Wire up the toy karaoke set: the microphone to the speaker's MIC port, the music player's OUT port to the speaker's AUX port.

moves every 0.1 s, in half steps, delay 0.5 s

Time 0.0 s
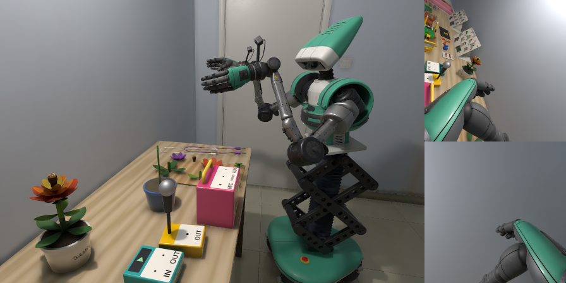C519 R501513602412519456452467582096t515488623i521606624m504606625r487607622l472604602e584586637 L499519485413520545544487589096t515512623i521394624m504394625r487393622l472396602e581579451

hold
Rm500498500
Ri498500500m500481499r500489501l500498501
Ri496500500m500456485r500458494l502476507
Ri495500500m502445462r502437467l506446496
Rm502459456r503450448l507439468
Ri498500500m502483469l505462455
Rl501489465
Rm500499494l500500486
Rm500500496r500500495l501500495
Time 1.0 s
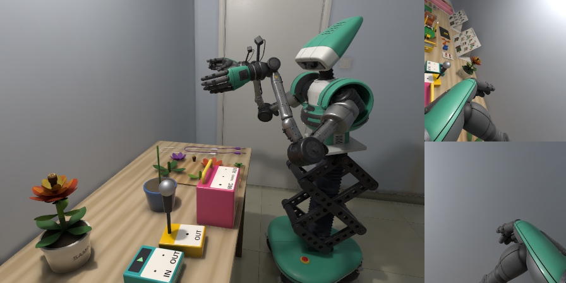C519 R501513602412519456452467582080t515488623i517606624m504561609r488562613l474576609e584586637 L499519485413520545544487589096t515512623i521394624m504394625r487393622l472396602e581579451

Rl501501497 Lm500502500
Rr500501497l500501497 Li498500500m500519499r500511501l500502501
Rl500501499 Li496500500m500544485r500542494l502524507
Li495500500m502555462r502563467l506554496
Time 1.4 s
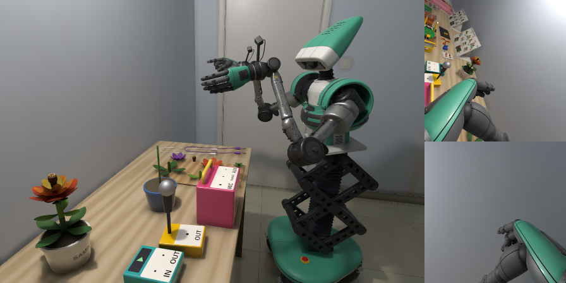C519 R501513602412519456452467582071t515488623i515605624m506544577r490540571l478538563e584586637 L499519485413520545544487589096t515512623i521394624m504394625r487393622l472396602e581579451

Lm502540456r503550448l507561468
Li498500500r502523457l505538455
Ll501511465
Lm500501494l500500486
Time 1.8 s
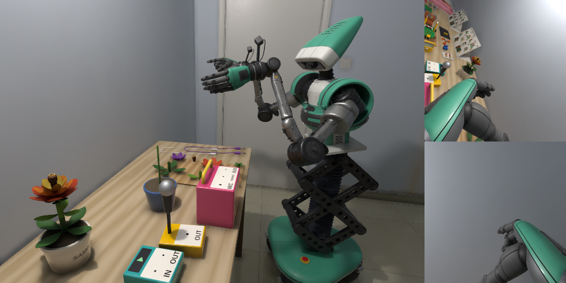C519 R501513602412519456452467581072t515488623i515605624m506544575r490540566l479539560e584586637 L499519485413520545544487589091t515512623i519395624m504417622r487410622l472403606e581579451

Li500501500m500500495r500499495l500499494
R502500501502496501500t500506501i500495501 L500500500498506501500t500494501i500506501
R501502502506488500500t500511501i500489501 L502502501495514503500t500489501i500511501
R501508502509480498500t500512501i500488501 L503508503491522504500t500488501i500514498
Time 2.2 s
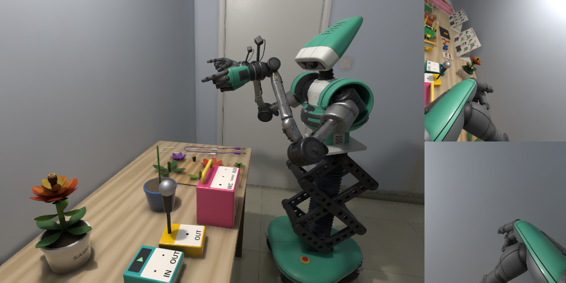C519 R501513602412519456452467581072t515488623i515605624m506544575r490540566l479539560e584586637 L499519485413520545544487589072t515512623i516395624m506456579r490461571l479462566e581579451

R505516503511474497500t500511499i500487495 L506514508488530505500t500489499i500514492
R507524504515470498500t500511494i500487487 L507518512486534507500t500489493i500513484
R510526503515470498500t500512485i500487483 L508522515485534508500t500488485i500511485
R510528503515470498500t501510484i501490488 L508526517486534507500t501490484i501510491
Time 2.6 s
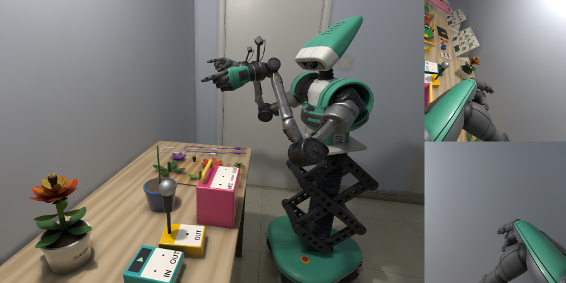C519 R501513602414520453449465579062t515494624i515599625m506544575r490540566l479539560e585586638 L499520485415520549548489587062t515506624i516402625m506456574r490460566l478461560e583580450

R510532503515470498500t501508488i501490495 L509530519486534507500t501491489i502510498e539512479
R512534503515470498500t501511495i501492499 L509530521486534507500t501489495i501505500
R512536501515468498500t499502500i500497499m500500499r500500499l500500499 L511532522486534507500t500493499i500501500
R512538501513468497500t500508498i501492497m500500497r500500497l500500498 L510532523488534507500t500496499i501506498m500500499r500500499l501500499
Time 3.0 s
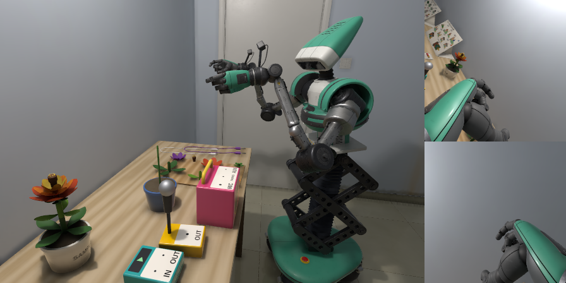C519 R503518602426528439433459563037t516510618i516580613m506544575r490540566l479539560e593587646 L500524488428522566568500574036t516490618i516421610m506456574r490460566l478461560e590584446

R512538501513470497500t500502499i500499500m501500500r500499500l500500499 L510532525488534507500t500501500i500502500m501500500r501500500l501500500
R512538501515470498500m500500501r500500501l500500501 L510534525486534507500t500499499r501500500
R513540499515468498500t501500500i500502501l500500501 L512534526486534507500i500501500m500500501r500500501
R513542497515468498500t501504499i501495498m500500499r500501499l500500499 L512536526486534507500t501493498i501507497m500500498r499500498l500499498
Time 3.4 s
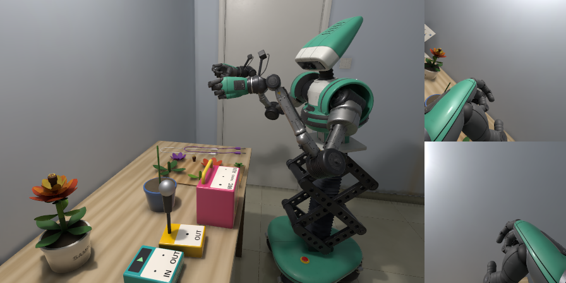C519 R506526602442537428421454541021t517521607i517570608m506544574r490541566l479539560e602586653 L503531494446527579584511554020t517478607i517429608m506456574r490460566l478461560e598587442

R513542497515470498500t500502500i500500501m500500501r499500500l501500500 L511536528486536507500t501498500i500499500m499500500r499500500l500499500
R513542497515470498500i500501501m500500501 L511536530486536507500t500500501
R515542498515468498500t500499501i499503501m500500501r500500501l500500501 L511536530486534507500m500500501r500500501l500501501
R515544498515468498500 L513538530486534507500
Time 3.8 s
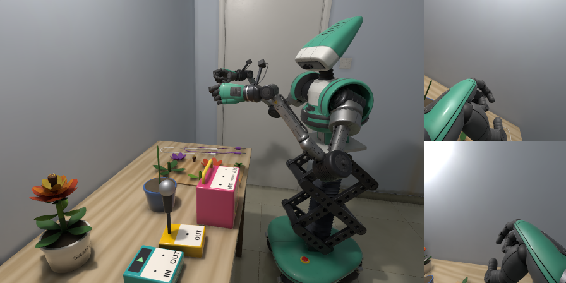C519 R509535602460546421413453517018t517523606i517569607m506544574r490540566l479539560e607584657 L506538500466533588594519529018t517477606i517432608m507456574r491460566l479461560e602587440

R513544497516470496500 L513538530486534507500
R513544497516470496500 L512538532486534507500
R515546498515468498500 L512538532486534507500
R516546496515468498500 L512538532486534507500
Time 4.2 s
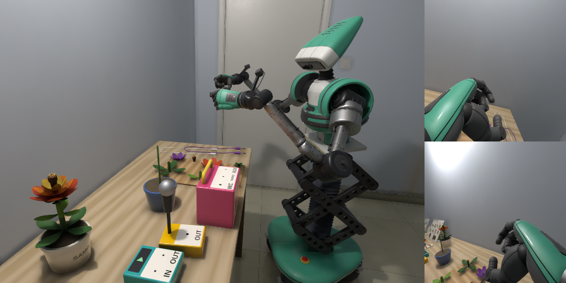C519 R513545601479556420412454491015t517525606i517568608m506544575r490540566l479539559e607584657 L509547506487542590597526502016t517475606i517431607m506457574r490460566l479461560e601588441

R516546496515470498500 L514538533486534507500
R516546496515470498500 L513538535486534507500
R516550496515470498500 L513540535486534507500
R516550496515470498500 L513540535486534507500
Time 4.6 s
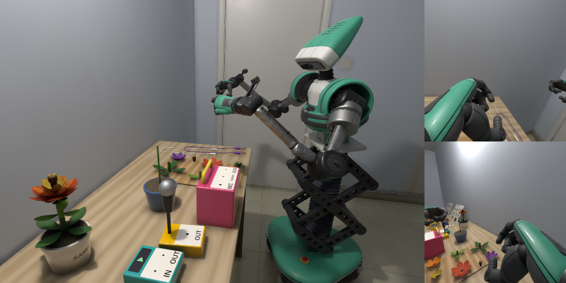C519 R516555600499565424416458466016t517525606i517569608m506544575r490540566l479539560e604584656 L513556513508551586592529474017t517475606i517431608m506457574r490460566l479461560e597589445

R516550494515470498500 L513540537486534507500
R516550494517468498500 L513540537484534506500
R516550494517468498500 L513540537484534506500
R516552494515470498500 L515540537486534507500
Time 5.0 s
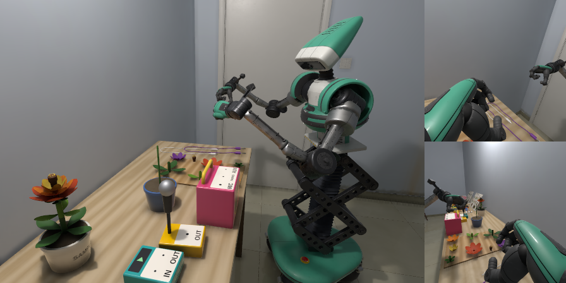C519 R520566600516573433426465443016t517525606i517569608m506544575r490541566l479539560e601584654 L516565520526560575581529449017t517475606i517431608m506457574r490460566l479461560e591588450

R516552494516470496500 L515542537486534507500
R518554495515470498500 L515542537486534507500
R519554493515470498500 L515542537486534507500
R521556493517470498500 L516542540485532508500
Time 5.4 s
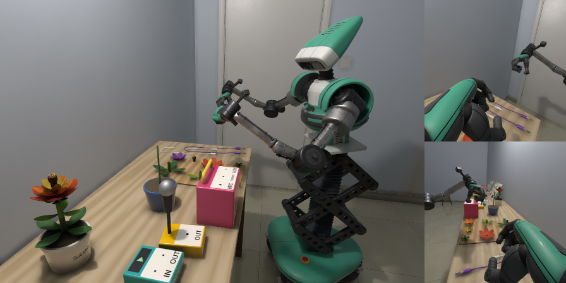C519 R524578599531580448441474424016t517525606i517569608m506544575r490541566l479539560e596583652 L520574527541569559563525427017t517475606i517431608m506457574r490460566l479461560e584587456

R518558495517470498500 L516542540485532508500
R519560493515470498500e487492494 L516542540486534507500
R521562493513472497500e489488501 L516544540486534507500
R519560497513476499500e496496499 L516544540486534507500
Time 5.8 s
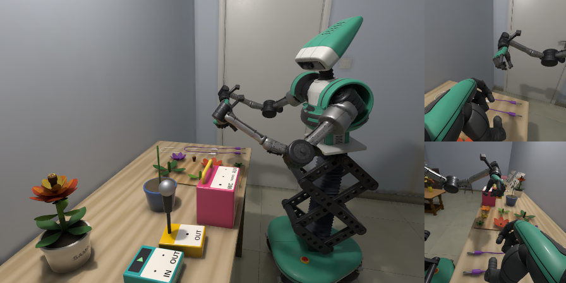C519 R529590598543583466459484410016t517525606i517569608m506544575r490541566l479539560e592583649 L524584535551576540540519411017t517475606i517431608m506457574r490460566l479461560e578585463

R518554496508482500500 L516544540486534507500
R516546496504490499500 L517540538488530507500
R511540497 L514538533490526506500e484480529
R507524498502500501500 L511534528493518504500e486478515
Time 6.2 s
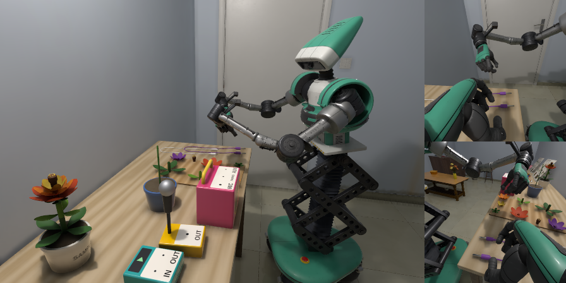C519 R533603598550585486480495402016t517525606i517569608m506544575r490541566l479539560e590582647 L528594542554582518516511402017t517475606i517431608m506457574r490460566l479461560e572582472

R504510499 L508530523e493486504
L506522516e498496499
hold
hold
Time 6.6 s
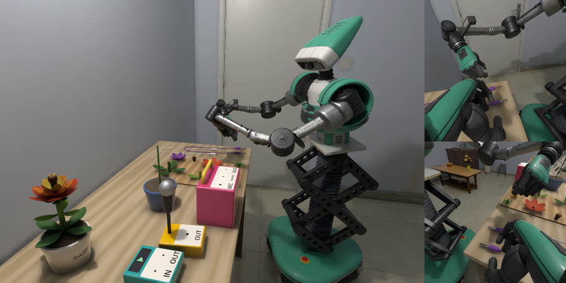C519 R536614597552585494489500401016t517525606i517569608m506544575r490541566l479539560e590584646 L531603550552585497492502400017t517475606i517431608m506457574r490460566l479461560e568579481

hold
hold
R500516485
R501534471
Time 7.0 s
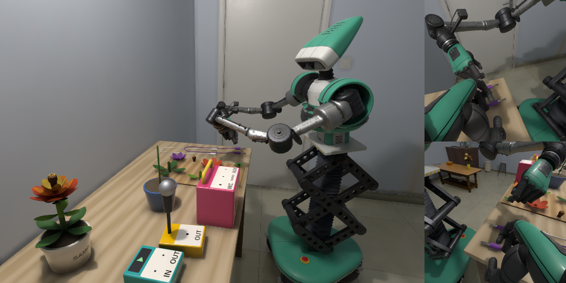C519 R537615597551586494489500401016t517525606i517569608m506544575r490541566l479539560e591584646 L532608553551586494489500401017t517475606i517431608m506457574r490460566l479461560e567577482

R502548463500498500500
R501554467
R500548475
R502534484
R501522490
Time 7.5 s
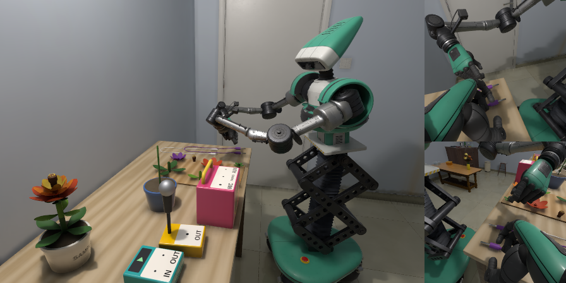C519 R536618595551586494489500401016t517525606i517569608m506544575r490541566l479539560e590586644 L532608553551586494489500401017t517475606i517431608m506457574r490460566l479461560e567577482

R502514494
R501508498
hold
hold
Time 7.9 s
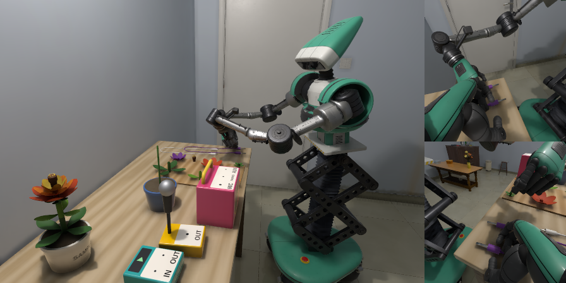C519 R536628589552585495490500401016t517525606i517569608m506544575r490541566l479539560e590589640 L532608553551586494489500401017t517475606i517431608m506457574r490460566l479461560e567577482

hold
R502502501500510500500t500503500i500498500
R502502501500518500500t500505500i501495500
R502502501
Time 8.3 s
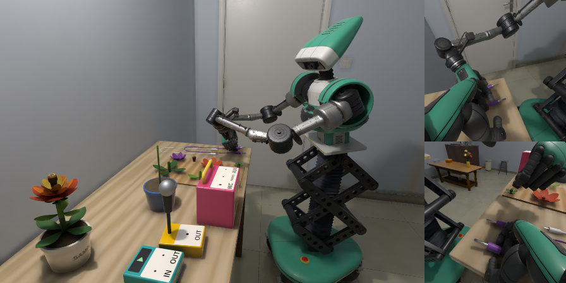C519 R536631588551586495489500401016t517525606i517569607m506544574r490541566l479539560e590590640 L532608553551586494489500401017t517475606i517431608m506457574r490460566l479461560e567577482

Ri501496500
Ri500496500
Rt499502500i500496500
R502504501t499503500i500496500
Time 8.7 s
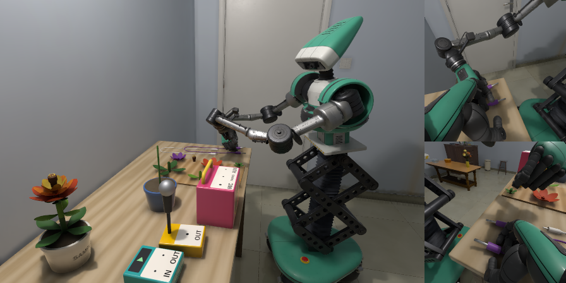C519 R536631588551586492485500401014t518526606i517568607m506544574r490541566l479539560e592590641 L532608553551586494489500401017t517475606i517431608m506457574r490460566l479461560e567577482

Rt499504500i500496500
Ri501496500
Ri500501500
R502500501t500503498i501496498m500500499r500500499l500500499
